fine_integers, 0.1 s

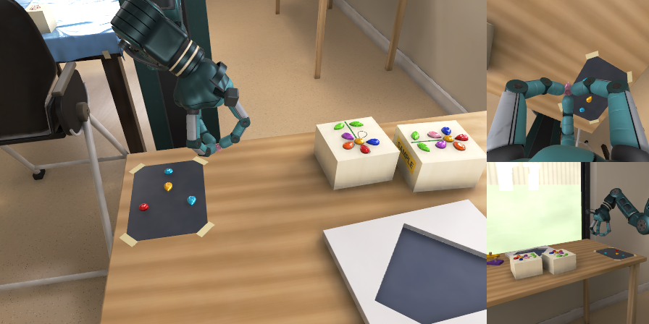R 487 8 882, 19 6 -98, -18 -98 -10, 13, tips 0 -15 136, 13 7 136, -13 7 136. Base. Camera 1018 -75 1299, -74 18 -64, 28 96 -5
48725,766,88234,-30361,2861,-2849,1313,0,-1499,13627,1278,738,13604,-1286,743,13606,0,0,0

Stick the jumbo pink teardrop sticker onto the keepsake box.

52025,5439,90867,-29743,-1570,-4489,0,0,-1109,13398,783,441,13287,-849,479,13322,6,0,-1
